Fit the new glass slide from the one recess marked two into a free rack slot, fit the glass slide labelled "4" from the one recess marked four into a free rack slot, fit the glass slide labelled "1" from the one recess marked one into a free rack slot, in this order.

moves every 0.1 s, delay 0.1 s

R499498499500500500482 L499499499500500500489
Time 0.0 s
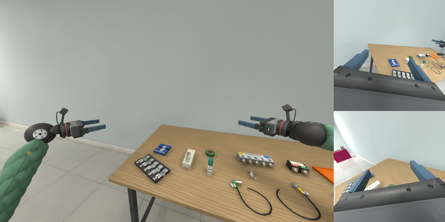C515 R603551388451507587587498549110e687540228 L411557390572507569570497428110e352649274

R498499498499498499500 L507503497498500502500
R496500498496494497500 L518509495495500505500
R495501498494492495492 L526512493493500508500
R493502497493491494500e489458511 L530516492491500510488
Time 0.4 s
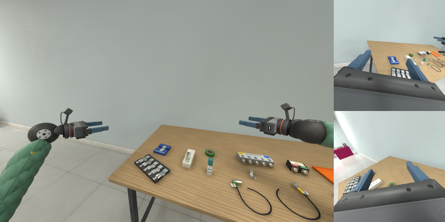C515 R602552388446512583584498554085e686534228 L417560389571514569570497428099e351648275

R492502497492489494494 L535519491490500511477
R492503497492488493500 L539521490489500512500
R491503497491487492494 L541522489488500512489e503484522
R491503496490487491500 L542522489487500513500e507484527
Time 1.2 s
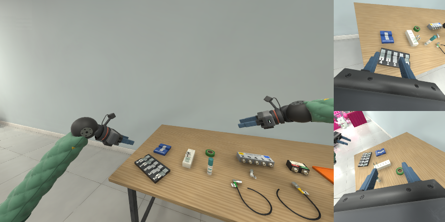C515 R595556386429545554560499580068e672497240 L450579382558559556570498429054e352634291

R487504497489491488493 L542521488487500514488
R487505497490492487500e468460532 L541521488488500513500e529485536
R486505497491493486494e466462532 L543521487487500513500e530482536
R484506498493496486500e469469529 L541522487487500513500e518465533
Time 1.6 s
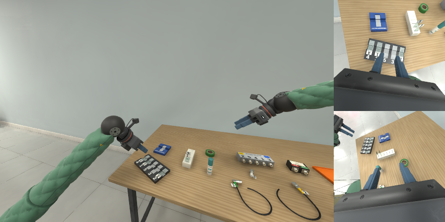C515 R589559385434567533548504588049e659479251 L471590376542581541571499430031e361626306

R482506499494499484494e467470528 L542523487488501514500e509447533
R481506500498501483500e464471524 L534527489489501511500e511459526
R481506502502503483494e461471520 L525530491491500508500e513481517
R481505503505504484500e460471517 L515529494495500505500e509495508
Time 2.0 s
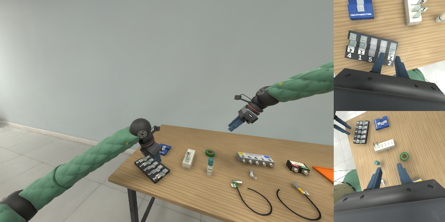C515 R581563386452583528548498588037e644464259 L488603371525593526571500430031e367609319

R483503503508505485494e466477513 L505522497e502504499
R485504502510505486500e478486511 L501514498
R487503503511504488500e490496512 L500505499
R487502504511503489493e495500514
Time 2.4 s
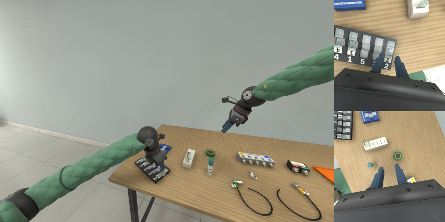C515 R575566388474588541551476583031e630454262 L491611370523595523571500430031e370608320

R488502503510503490500e496500516
R488501503510502490494e495500517
R486500503511501489500e494500519 L499498499
R486501503511501489500e494501522
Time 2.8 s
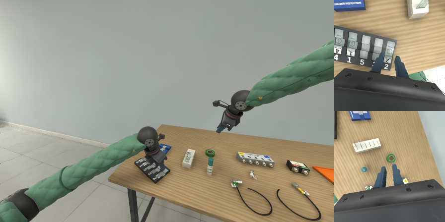C515 R569567390490583555548456576018e628453265 L491612370523595523571500430031e369608320

R485501503512500488500e493501526
R484501503512500487500e494504530
R484501503510499487500e498508534
R485501503508499487500e500511536
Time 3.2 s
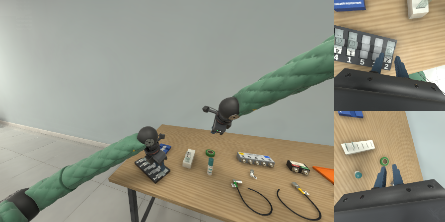C515 R563568391505573568538436567018e626454273 L491612371523595523571500430031e370609320

R487500502506499489500e498510533
R490500501504499492500e495506526
R494499499e495503518
R497499498501500498500e497503512
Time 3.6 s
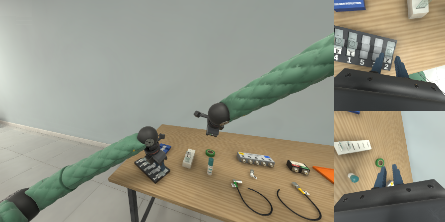C516 R558569392514566573527426562018e625457283 L491612370523595523571500430031e370609320

Re498503509
hold
hold
hold
hold
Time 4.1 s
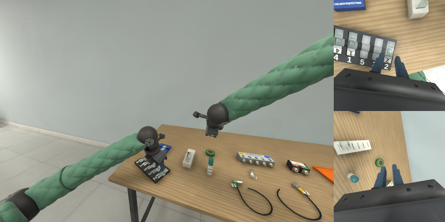C516 R557569392514566574526426562018e625457284 L491611370523595523571500430031e370608320

R499496498 L499497498
hold
hold
hold
L503507502
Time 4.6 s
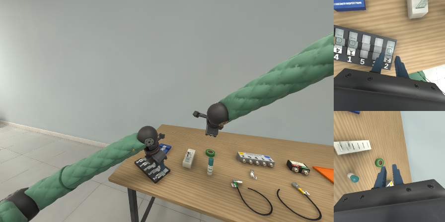C516 R557569392514566574526426561018e625457283 L491611370523595523571500430031e370608320

L506515505499500500500
L506518504
L503517502
R500498498 L500514500
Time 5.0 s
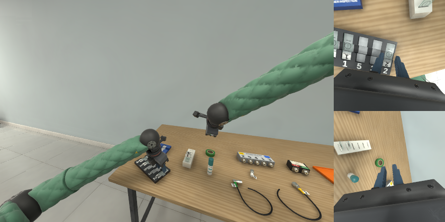C516 R557569392514566574526426562018e625457283 L493617372523595522571500430031e371611320

L499510499
L500506499
L500502499
hold
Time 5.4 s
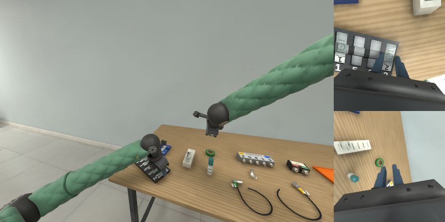C516 R557569392514566574526426562018e625457283 L493622372523595522571500430031e371614319

L499499499500500499488
hold
hold
hold
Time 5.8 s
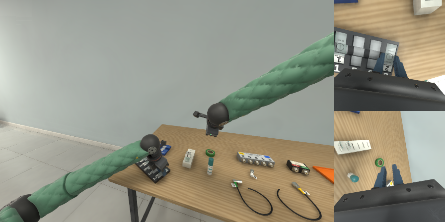C516 R557569392514566574526426562018e625457283 L493622372523595522571499430025e371614318

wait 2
L499491499
L500483500500499501500
L503479504497497502500
L505477510493494504500e514473519
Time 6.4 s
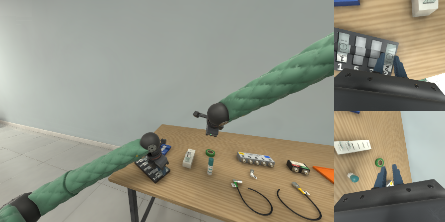C516 R557569392514566574526426562018e625457283 L493620372523595522571499430025e371612319

L507480514490492506500e517458524
L508484516488491506500e517454523
L508485516488490506500e519456521
L508484516488490506500e521458519
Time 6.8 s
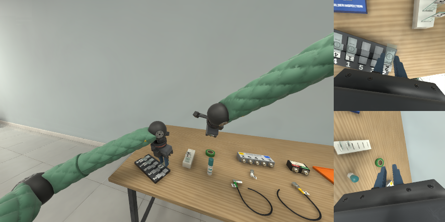C516 R557569392514566574526426562018e625457284 L496612378513599510579496439025e378596329

L509483516488490506500e524458518
R496499499500499500500 L508484516488490506500e526460516
R482502498500498501500e506513524 L508484516488491507500e528461515
R468506497499496501500e514526539 L509484516488491507500e531462513
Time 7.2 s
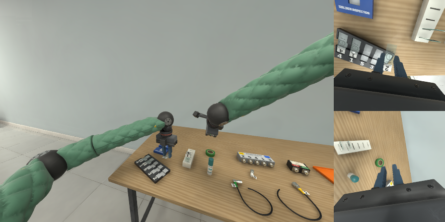C516 R557569392514566574526426562018e625456284 L500606385505600495587494451025e388576336

R460509497499495500500e516535550 L510485517488490506500e532464512
R455508497499494500500e512539556 L509483517488490506500e534465510
R455508496499494501500e506539554 L508484515489491506500e535470509
R453508495499494501500e501541556 L509482514489491507500e539471508
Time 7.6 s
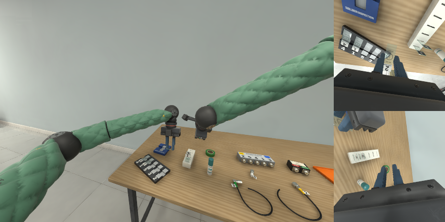C516 R540573391509567573522427565018e631469301 L504599394496596473594495468025e400560341

R454509496499494501500e496540555 L508485512490491506500e537475506
R455509497499494501500e486532550 L506487511492493504500e533480504
R456509497499494500500e481527544 L503492506496496502500e522490503
R459509498499495500500e478521539
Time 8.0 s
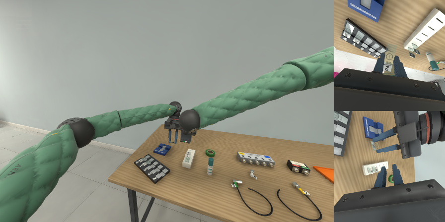C516 R521578390502569572517428568018e628483322 L508593400492590458598499480025e414547343

R472511504499496501500e485523532
R483512508e495527527
R495508506e500522517
L501498499
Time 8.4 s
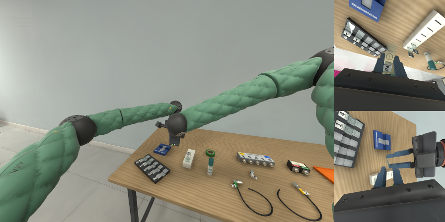C516 R508583392498570571513429570018e623492335 L509593400492590457598500482025e416545343

R499498498
L499498498
hold
hold
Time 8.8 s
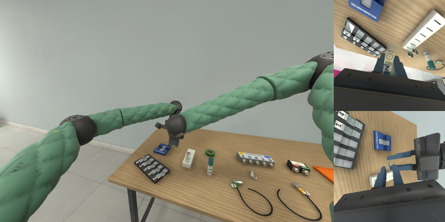C516 R508584392498570571514429570018e622493336 L509592400492590457598500482025e415545343

R500499500 L500499499
hold
hold
hold
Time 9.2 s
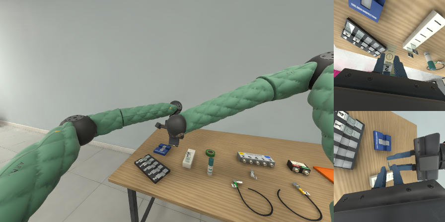C516 R508584392498570571514429570018e623494336 L509593400492590457598500481025e415545343

R499503502
R499507506501499499500
R499508507
R499506506
